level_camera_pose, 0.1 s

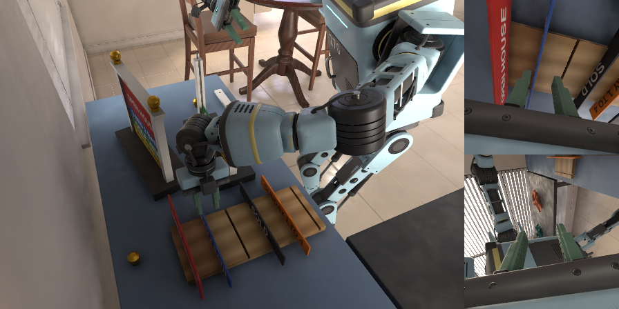R 28 416 953, 51 40 -76, -30 91 28, 44. L -59 641 476, 6 99 -13, 92 0 39, 33. Base. Camera 761, 0 70 72, 100 0 0
R507604488551540424470591528044 L485660369506599487592500539033 B500500500

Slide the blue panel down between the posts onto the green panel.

L485666366506599487592500539033
